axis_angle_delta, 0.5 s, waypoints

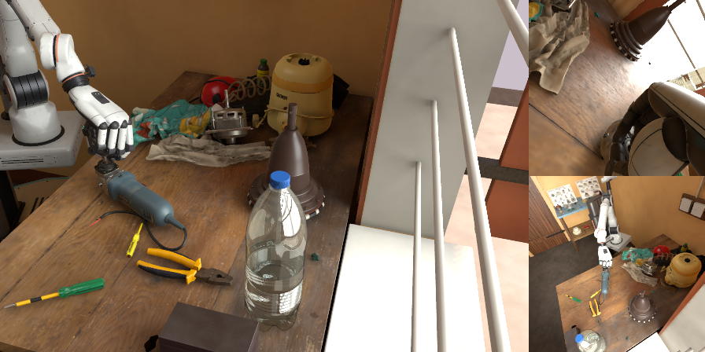R 373 -487 825, -14 -25 -96, 89 -45 -1, 0, tips 24 56 154, 26 76 157, 9 62 97, -14 57 87, -30 57 79. Base. Camera 589 -1586 1511, 14 81 -56, 99 -15 3

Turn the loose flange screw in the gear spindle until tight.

position: 0.0 -0.1 0.2; rotation: -0.13 -0.03 -0.99 3.9; thumb: 0.1 0.6 -0.2; index: 0.1 -0.5 -0.3; middle: 0.0 0.1 -0.7; ring: -0.1 0.2 -0.6; little: 0.0 0.2 -0.5
base: 0.0 0.0 0.0
